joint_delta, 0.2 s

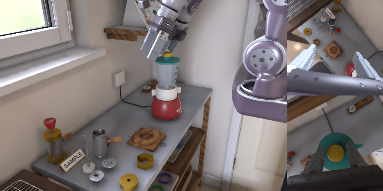R joints -29 15 5 117 137 -30 81, 457 -58 317, 45 -14 -88, -29 -96 0, 55. L joints -11 -6 16 116 -33 40 -106, 418 195 369, 35 28 -89, 63 -77 1, 94. Torso joints 733. Base. Camera 63 918 575, 42 -81 -41, -89 -46 -2

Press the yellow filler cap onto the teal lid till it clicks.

R497485472489559451431500 L500500500500500500501500 B500500500
